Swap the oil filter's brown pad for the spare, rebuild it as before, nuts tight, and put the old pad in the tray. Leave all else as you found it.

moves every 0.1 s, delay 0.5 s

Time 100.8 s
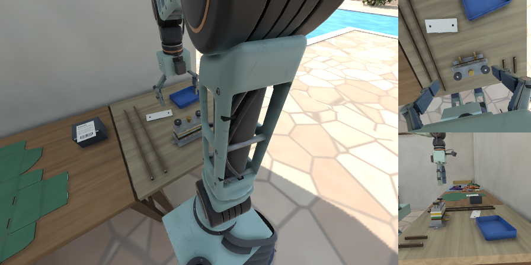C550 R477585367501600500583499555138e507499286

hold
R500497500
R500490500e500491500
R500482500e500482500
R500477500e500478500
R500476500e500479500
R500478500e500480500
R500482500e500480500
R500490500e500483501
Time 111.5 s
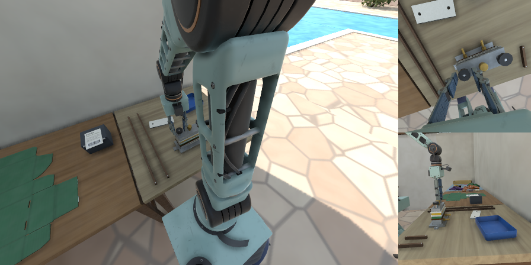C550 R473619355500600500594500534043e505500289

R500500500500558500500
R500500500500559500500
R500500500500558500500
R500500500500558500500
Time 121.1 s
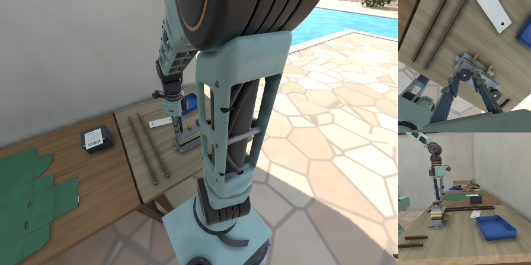C550 R473619355500600500500500600032e506500290

R500500501500445501500
R500500501500466501500
hold
hold
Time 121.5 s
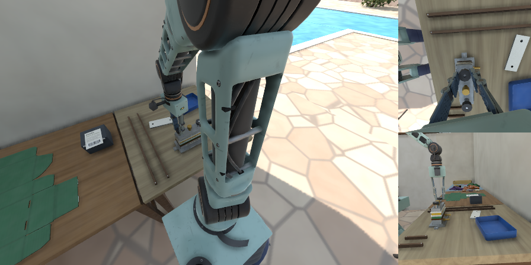C550 R473619355500600500430500571032e506500290

hold
R500500501501503501510
R500500501501509500500
R500500501500529500500
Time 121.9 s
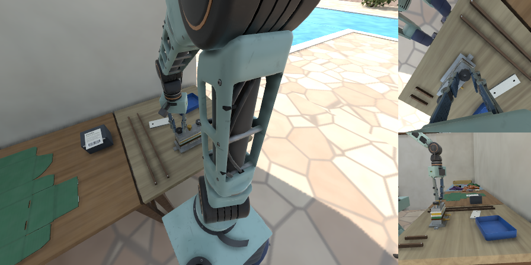C550 R473619355500600499400500505032e506500290

R500500500500548501500
R500500499500556500500
R500500499500558500500
R499500500500558500500
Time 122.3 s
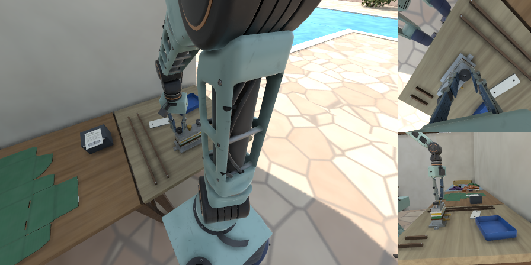C550 R473618355500600500400500508035e506500290

R500500500499558500500
R500500500499559500500
R500500500500558500500
R500500500500557499500
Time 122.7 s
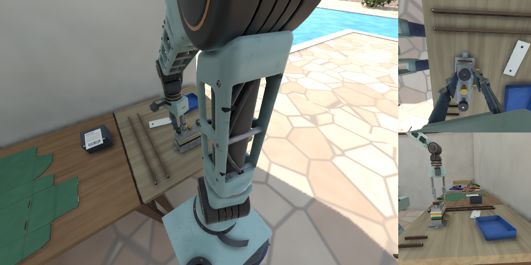C550 R473618355500600500423500563043e506500290

R500500500499558500500
R500500500500559500500
R501500500500558500500
R500500500500558500500
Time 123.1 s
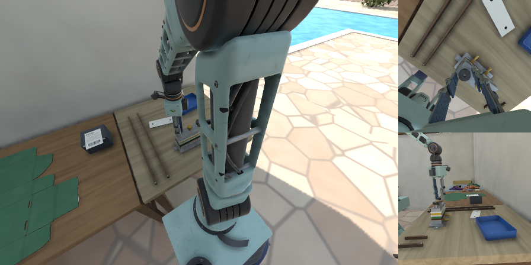C550 R473619355500600500512500599043e506500290

R500500500499557500500
R500500500499558500500
R500500500500558500500
R500500500500558499500
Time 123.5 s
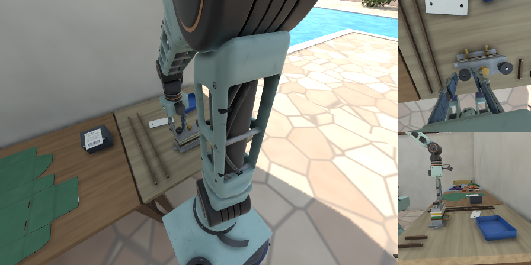C550 R473619355500600500585500553043e505500289

R500500500499559500500
R500500500500558500500
R500500500500558500500
R500500500500558500500
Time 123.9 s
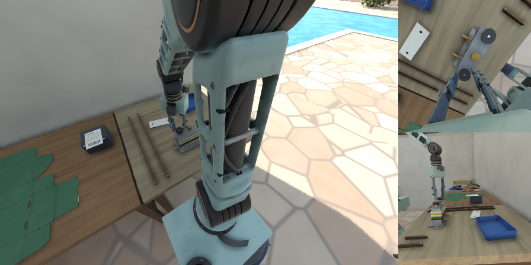C550 R473619355500600500595500470043e505500289

R500500500500558500500
R500500500499557499500
R500500500499553500500
R500500501500534500500
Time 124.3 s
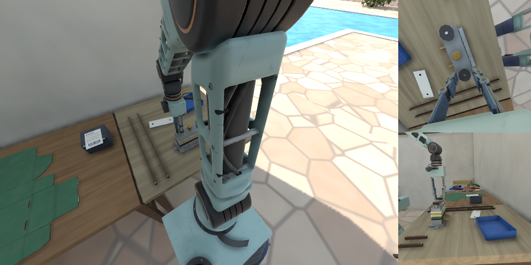C550 R473619355500600500535500406043e504500289

R500500500500512500500
hold
R500500500500500500500
hold
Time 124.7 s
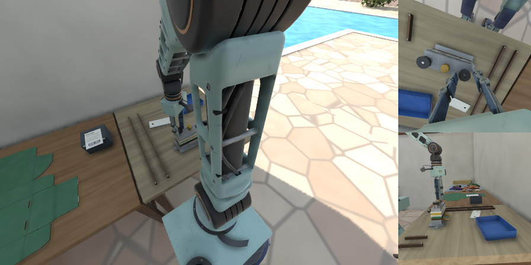C550 R473618355500600500461500408043e504500289

R500500500500499500482
R500500500500497500500
R500500500500491500500
R500500500500472500500
R500500500501452500500
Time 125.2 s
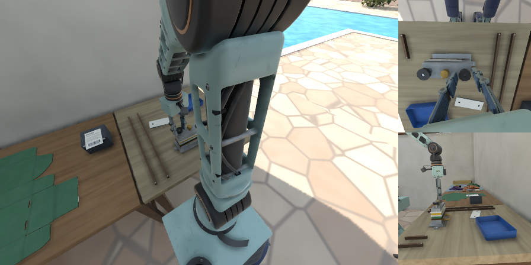C550 R473619355500600500435500424043e503500289

R500500500501443500500
R500500500500442500500
R500500500500441500500
R500500500501441500500
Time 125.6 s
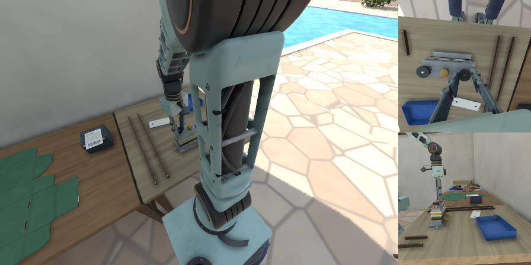C550 R473619355500600500444500417033e504500289

R500500500501442501500
R500500500500441501500
R500500500500441501500
R500500500501441501500
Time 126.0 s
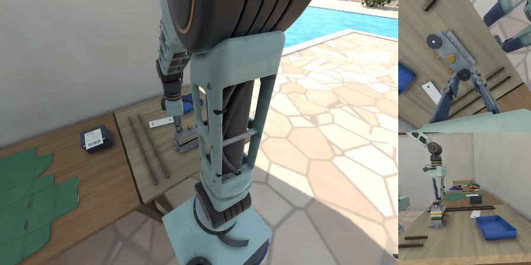C550 R473619355500600500526500403033e504500289

R500500500501443501500
R500500500500442501500
R500500500500442501500
R500500500500441501500
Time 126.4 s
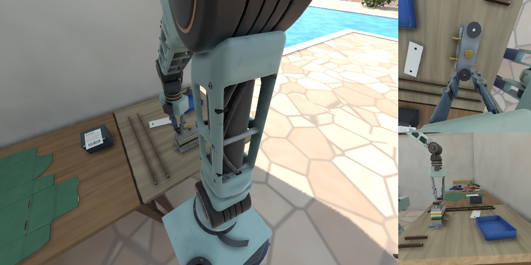C550 R473618355500600499591499459033e504500289

R500500500500442501500
R500500500500441501500
R500500500500442501500
R500500500500442500500
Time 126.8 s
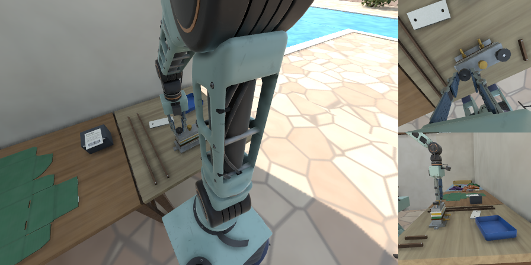C550 R473618355501600500589499545033e504500289

R500500500500442500500
R500500500500442500500
R500500500500442500500
R500500500500442500500
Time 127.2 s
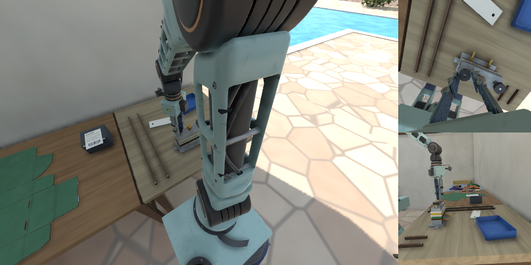C550 R473618355500600500522500598033e505500289

R500500500500442500500
R500500500500446500500
R500500500500465500500
R500500500500488500500
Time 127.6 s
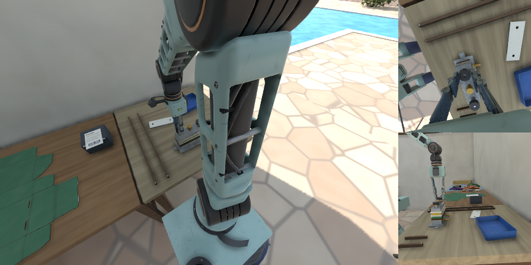C550 R473618355500600500447500585033e505500289

hold
hold
R500500500500503500510
R500500500500510500500
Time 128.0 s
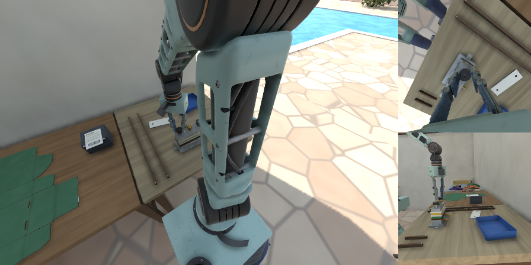C550 R473618355500600500400500509033e506500290

R500500500500529500500
R500500500500548500500
R500500500500557500500
R500500500500557500500
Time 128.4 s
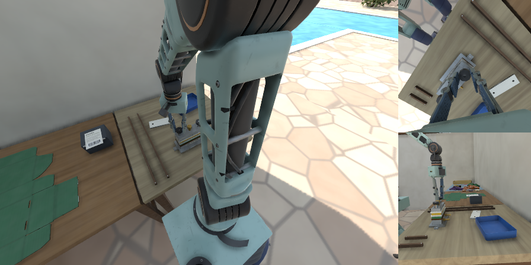C550 R473618355500600500400500505033e506500290

R500500500500559500500
R500500500499559500500
R500500500499559500500
R500500500500558500500
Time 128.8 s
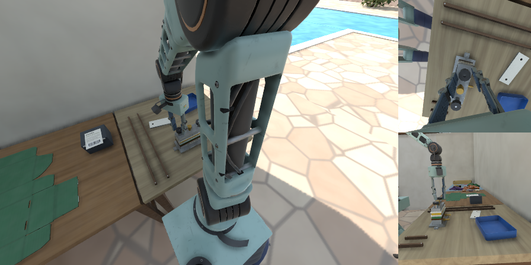C550 R473618355500600500411500546043e506500290

R500500500500558499500
R500500500499557499500
R500500501499558500500
R500500500500558500500
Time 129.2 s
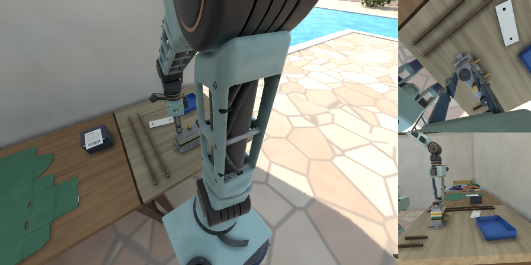C550 R473618355500600500490500599043e505500289

R500500500500559500500
R500500500500559500500
R500500500500559500500
R500500500500559500500
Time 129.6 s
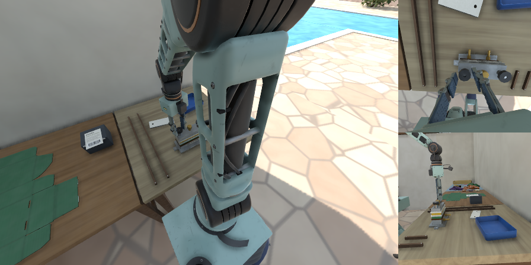C550 R473618355500600500570500572043e505500289

R500500500500559500500
R500500500499558500500
R500500500499559500500
R500500500500558499500
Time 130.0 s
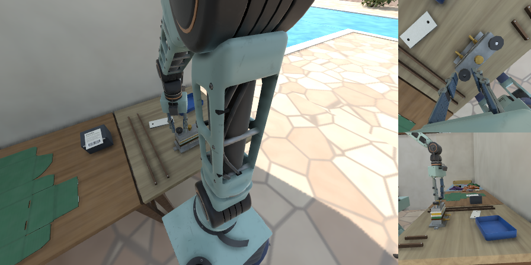C550 R473618355500600500600500502043e504500289

R500500500500557499500
R500500500500557500500
R500500500500558500500
R500500500500554500500
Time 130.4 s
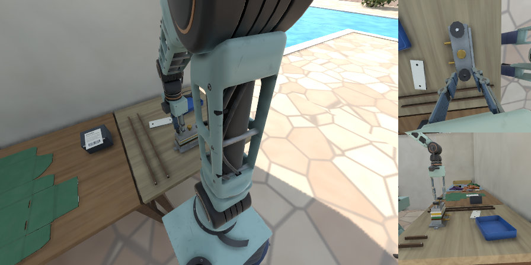C550 R473618355500600500555500416043e504500289

R500500500500533500500
R500500500500512500500
hold
hold
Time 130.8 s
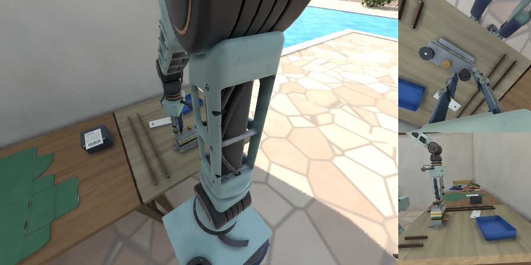C550 R473618355500600500470500405043e503500288

R500500500500497500482
R500500500500491500500
R500500500500471500500
R500500500500452500500
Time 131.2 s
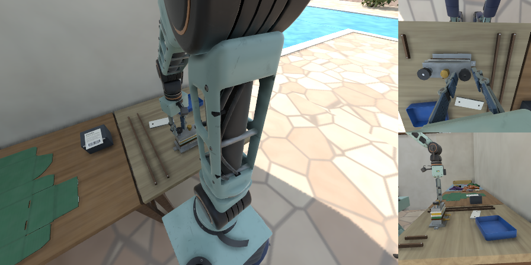C550 R473618355500600500435500424043e503500288

R500500500500443500500
R500500500500441500500
R500500500500441501492
R500500500500443501500
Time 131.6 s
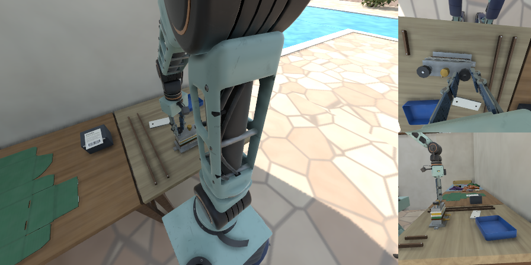C550 R473618355500600500439500420034e503500288

R500500500500441500500
R500500500501441500500
R500500500501442500500
R500500500500441500500
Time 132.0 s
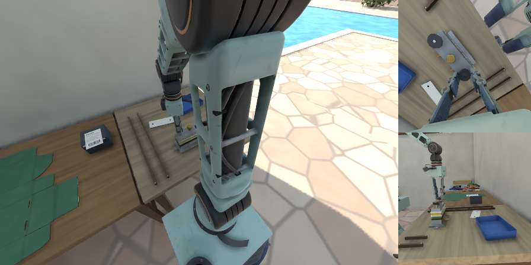C550 R473618355500600500526500403032e503500289

R500500500500441501500
R500500500500442501500
R500500500500440501500
R500500500500442501500
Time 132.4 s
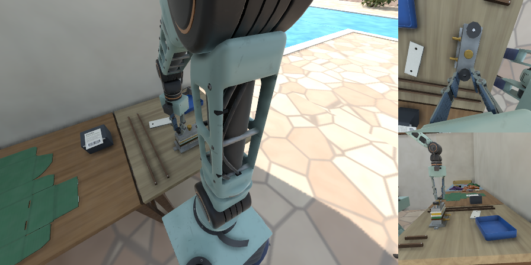C550 R473618355500600500591500458032e504500289

R500500500500442501500
R500500500500443501500
R500500500500442501500
R500500500500441501500
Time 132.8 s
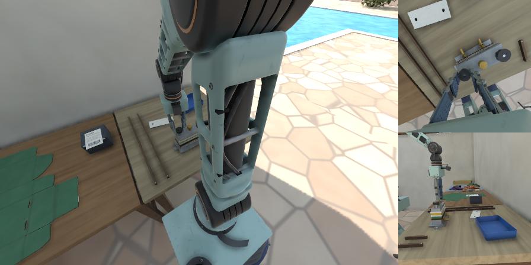C550 R473618355500600500594500535032e504500289

R500500500501441500500
R500500500501442500500
R500499500500441500500
R500499500500441500500
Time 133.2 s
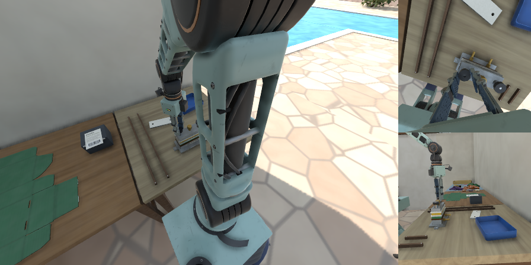C550 R473618355500600500523500597032e505500289

R500499500500441500500
R500499500500446501500
R500498500500465501500
R500498500
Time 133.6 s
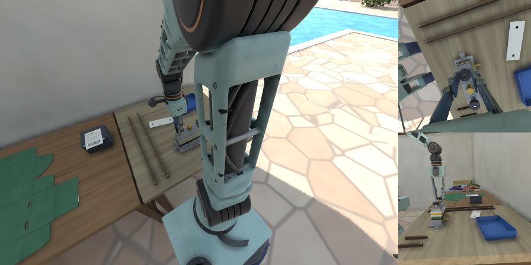C550 R473618355500600500439500579032e505500289

hold
R500500500500500500500
hold
hold
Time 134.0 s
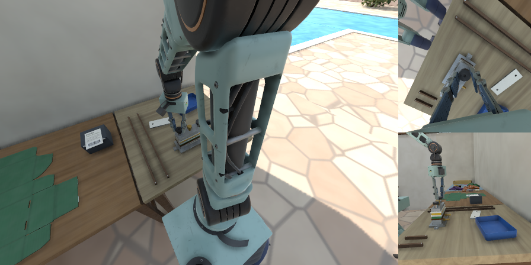C550 R473618355500600500401500516032e505500289

R500489500500511500500
R499479501500523500500
R496479507500531499500
R491485515500536499500
R483493528499543500500e496506527
R477498537499550500500
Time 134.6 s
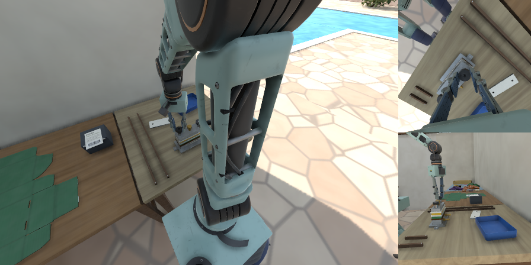C550 R473617355500600500400500505032e506500289

R477501540500550500500
R477503535501549500500
R483513526501549500500
R488524519501551500500
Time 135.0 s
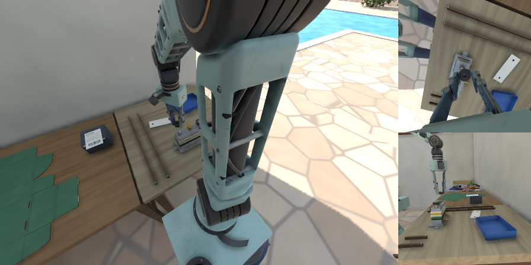C550 R472610358500600500409500541032e506499288

R494536510501552500500
R498544504501554500500
R500548501500554500500
R500548500500553500500
